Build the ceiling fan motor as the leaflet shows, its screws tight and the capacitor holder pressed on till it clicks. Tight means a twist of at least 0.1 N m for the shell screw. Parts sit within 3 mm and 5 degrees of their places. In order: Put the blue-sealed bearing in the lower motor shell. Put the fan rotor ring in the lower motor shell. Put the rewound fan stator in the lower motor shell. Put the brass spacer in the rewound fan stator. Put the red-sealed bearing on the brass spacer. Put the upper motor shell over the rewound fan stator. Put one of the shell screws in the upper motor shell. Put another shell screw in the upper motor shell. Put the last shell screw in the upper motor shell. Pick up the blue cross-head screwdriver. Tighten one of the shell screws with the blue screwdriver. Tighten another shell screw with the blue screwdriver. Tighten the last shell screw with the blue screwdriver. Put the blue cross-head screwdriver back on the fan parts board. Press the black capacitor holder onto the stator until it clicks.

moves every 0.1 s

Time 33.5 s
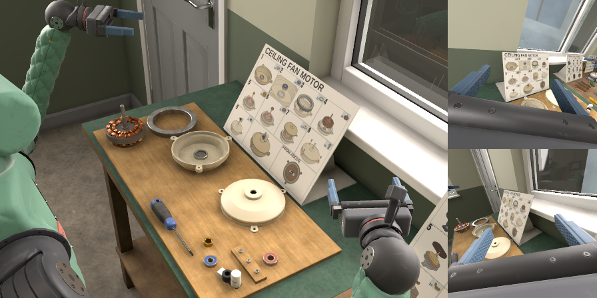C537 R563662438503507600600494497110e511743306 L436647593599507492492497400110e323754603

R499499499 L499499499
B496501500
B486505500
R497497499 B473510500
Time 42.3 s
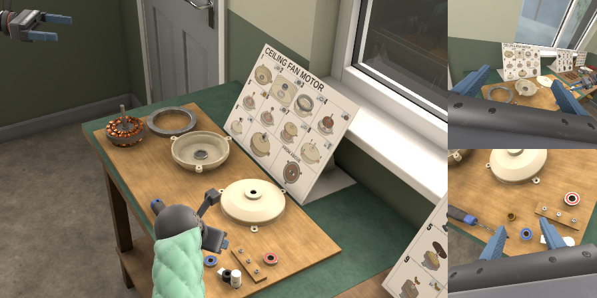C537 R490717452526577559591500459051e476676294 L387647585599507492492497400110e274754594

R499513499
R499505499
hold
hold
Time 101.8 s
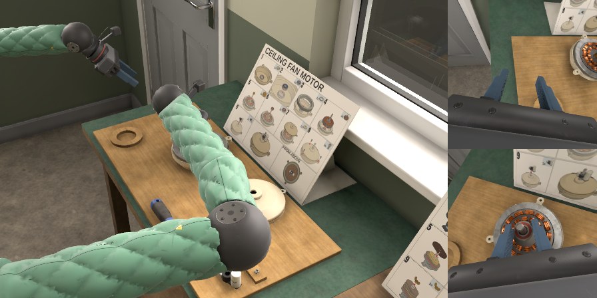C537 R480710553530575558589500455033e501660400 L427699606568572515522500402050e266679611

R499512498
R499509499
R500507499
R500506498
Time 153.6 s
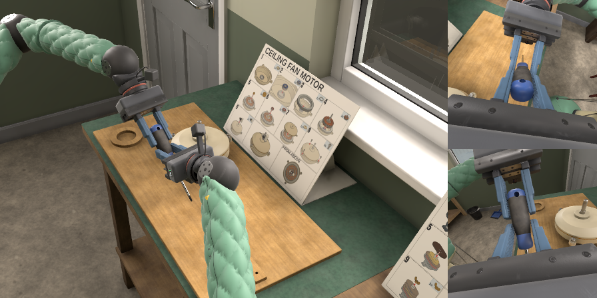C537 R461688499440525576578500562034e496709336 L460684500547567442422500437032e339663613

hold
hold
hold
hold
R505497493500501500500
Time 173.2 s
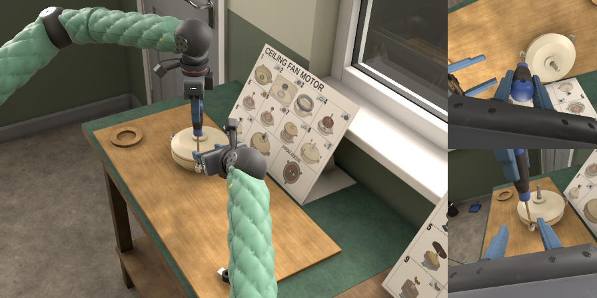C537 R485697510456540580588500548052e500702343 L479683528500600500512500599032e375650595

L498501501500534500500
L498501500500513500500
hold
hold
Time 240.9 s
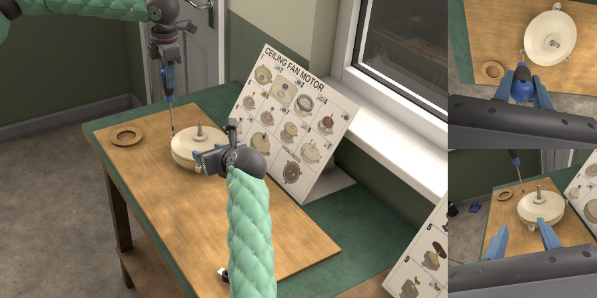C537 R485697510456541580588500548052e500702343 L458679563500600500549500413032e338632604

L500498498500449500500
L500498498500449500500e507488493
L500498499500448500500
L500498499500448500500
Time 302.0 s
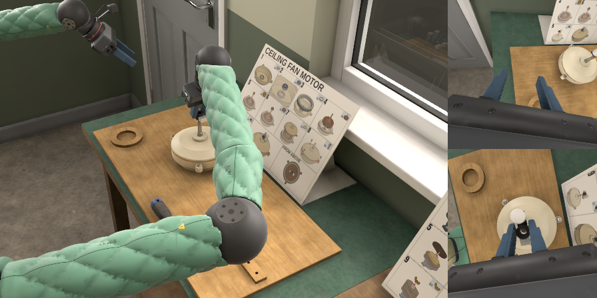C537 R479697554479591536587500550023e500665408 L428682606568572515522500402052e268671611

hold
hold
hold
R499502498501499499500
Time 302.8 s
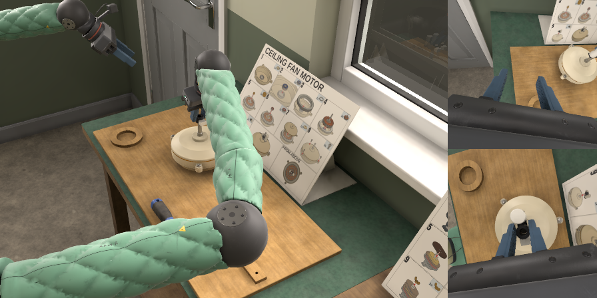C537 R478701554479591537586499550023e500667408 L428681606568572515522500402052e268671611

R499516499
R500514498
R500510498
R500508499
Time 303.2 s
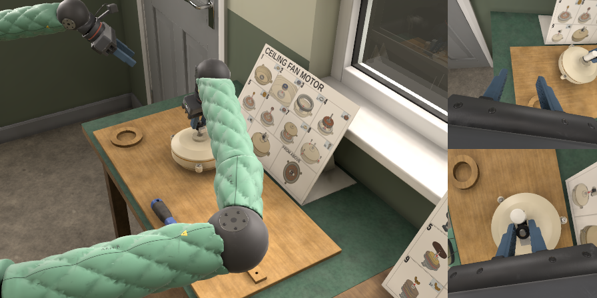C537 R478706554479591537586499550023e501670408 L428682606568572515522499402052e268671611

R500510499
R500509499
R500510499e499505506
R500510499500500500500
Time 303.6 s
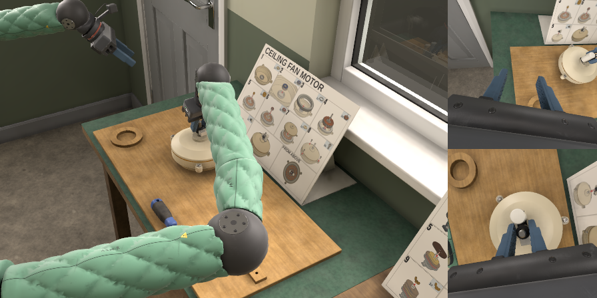C537 R478709554479590537586499550023e501671407 L427681606568572515522500402052e268671611

hold
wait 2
R500503499
R500501499
R500499499
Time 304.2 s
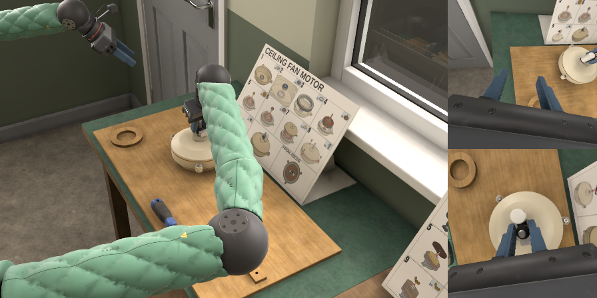C537 R478709554479590537586499550023e501671407 L428682606568572515522499402052e268671611

R500496499
hold
hold
hold
R500496499500500499511
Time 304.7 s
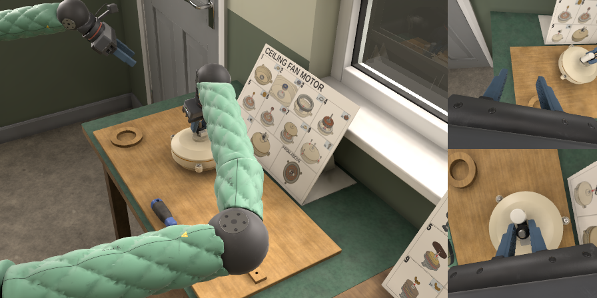C537 R478709554479590537586500550023e501671407 L428682606568572515522499402052e268671611

hold
hold
hold
R499499498
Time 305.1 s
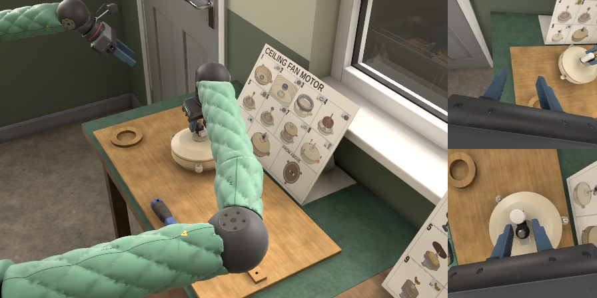C537 R479708554480591537586499550034e501670408 L428681606568572515522500402052e268671611

hold
hold
hold
R500490499
R500481499
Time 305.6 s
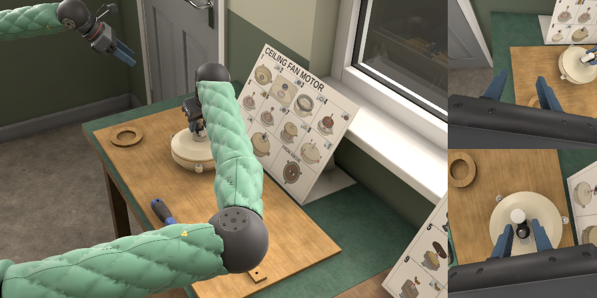C537 R478708554480591537586499550034e501670408 L428682606568572515522499402052e268671611

R499469499501502500500
R499462497503505501540
R499463487504510501540
R499471475506514501540
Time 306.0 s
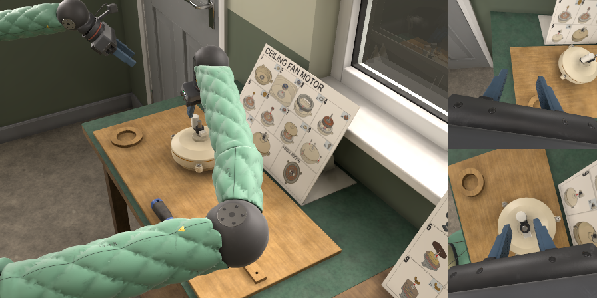C537 R478694552482589541590498543051e501663404 L428682606568572515522499402052e268671611

R498477464507516501540
R497482458507516501500e504491456
R496484456507516501500
R496485456506516501500
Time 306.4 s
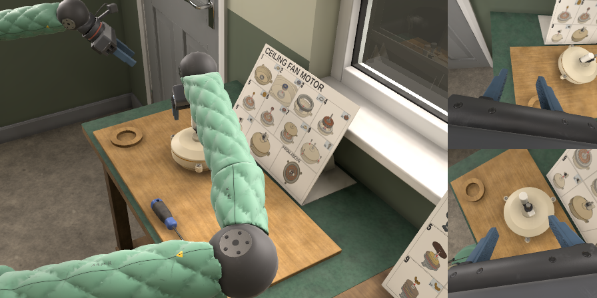C537 R477686535493584554598496520091e502658383 L428681606568572515522500402052e268671611

R496486456506516501500
R497485455506516501500
R497489457506515501500
R497494460506514501500
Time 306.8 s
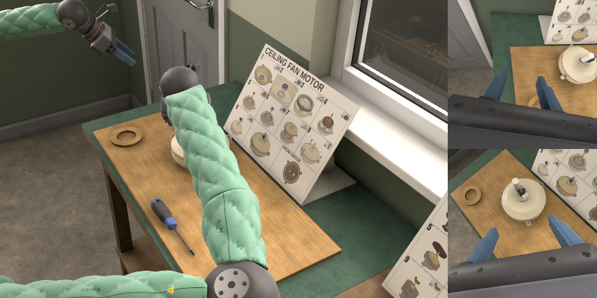C537 R476681517505579561600496496091e501656362 L427681606568572515522499402052e268671611

R498505473504509501500e497504475
R499512487501504500500
R500510496500501500500 L500499500
hold
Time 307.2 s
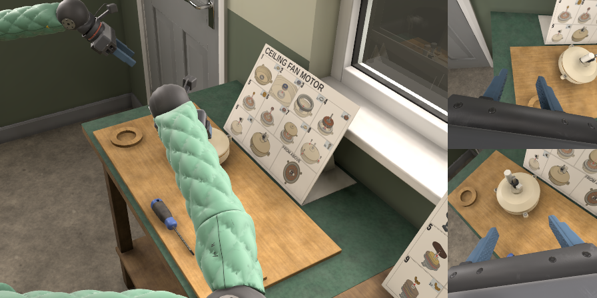C537 R475684510511577563599497487091e500658354 L427681606568572515522499402052e268671611

hold
hold
hold
hold
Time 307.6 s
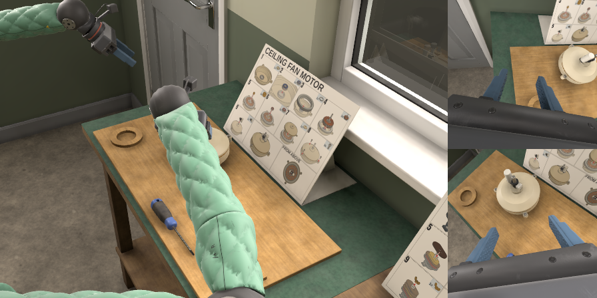C537 R476684510510577563599497487091e500658353 L428681606568572515522500402052e268671611

hold
hold
hold
hold
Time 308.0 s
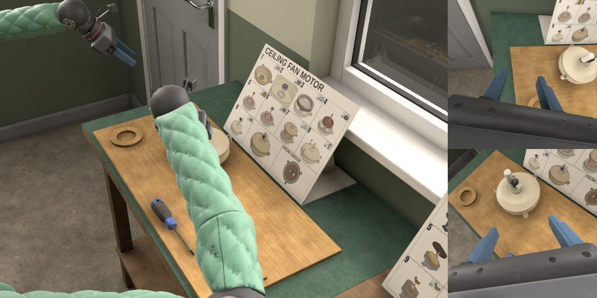C537 R476684510510577563599497487091e500658353 L428682606568572515522499402052e268671611

hold
hold
hold
hold
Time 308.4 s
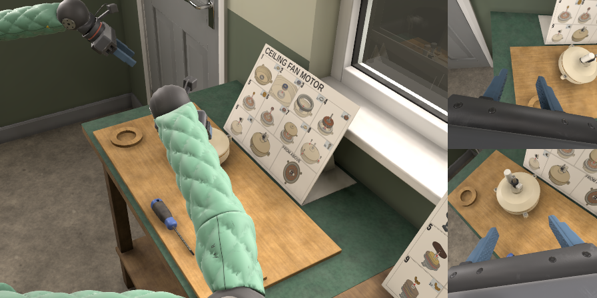C537 R476684510510577563599497487091e500658353 L428682606568572515522499402052e268671611

done
